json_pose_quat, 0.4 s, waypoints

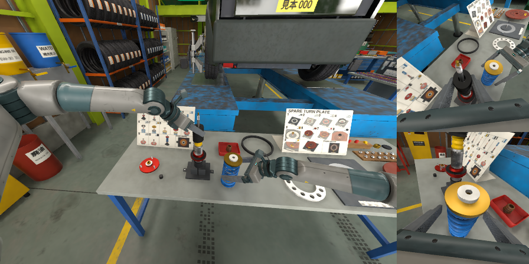R 584 -165 104, 47 63 -61, 80 -60 0, 122. L 650 -1 300, 40 -55 -73, -81 -59 0, 48. Base. Head 0 36. Camera 143 -1 662, 81 0 -59, 0 -100 0
{"right": {"position": [0.584, -0.165, 0.104], "rotation": [0.197, -0.803, -0.402, -0.394], "gripper": 0.122}, "left": {"position": [0.650, -0.001, 0.300], "rotation": [0.166, 0.828, -0.423, 0.328], "gripper": 0.048}, "base": [0.000, 0.000, 0.000], "head": [0.000, 0.627]}

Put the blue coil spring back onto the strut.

{"right": {"position": [0.585, -0.164, 0.104], "rotation": [0.193, -0.806, -0.398, -0.394], "gripper": 0.082}, "left": {"position": [0.649, -0.001, 0.256], "gripper": 0.046}}
